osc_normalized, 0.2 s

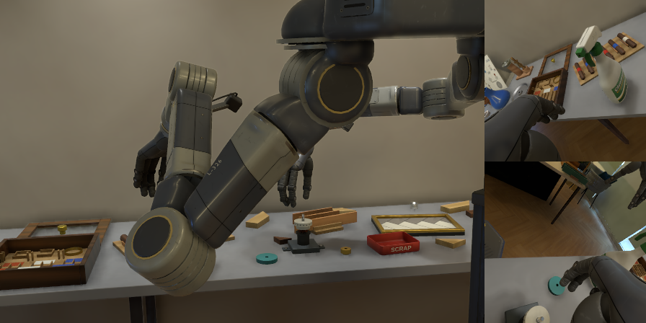R 508 -125 134, 0 0 -100, -28 96 0, 57, tips 15 11 125, 24 82 125, 6 83 125, -10 40 65, -21 39 60. L 429 259 225, 0 0 -100, -100 0 0, 96, tips 15 12 123, 21 -106 124, 4 -106 125, -13 -107 122, -28 -104 102. Base. Camera -469 762 487, 79 -58 -20, -60 -80 -3

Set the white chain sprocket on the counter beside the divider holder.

[0.001, -0.071, -0.101, 0.004, -0.002, -0.027, -0.18, 0.000, 0.000, 0.000, 0.000, 0.000, 0.000, 0.000, 0.000, 0.000, 0.000, 0.000, 0.000, 0.000, 0.000, 0.000, 0.000, 0.000, 0.000, 0.000, 0.000, 0.000, -1.00, 0.000, 0.000, 0.000, 0.000, 0.000, 0.000, 0.000, 0.000, 0.000, 0.000, 0.000, 0.000, 0.000, 0.000, 0.000, 0.000, 0.000, 0.000]
